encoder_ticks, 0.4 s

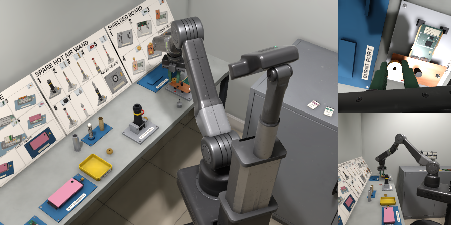R joints -2 59 62 0 59 37, 690 -38 41, 0 0 -100, -57 -82 0, 25. Torso joints 428. Base. Camera -860 496 1385, 69 -23 -69, -31 -95 1
2020,2718,2754,2049,2718,2468,25,428,0,0,2048

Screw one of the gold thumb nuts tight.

2019,2718,2754,2048,2718,3036,0,428,0,0,2048
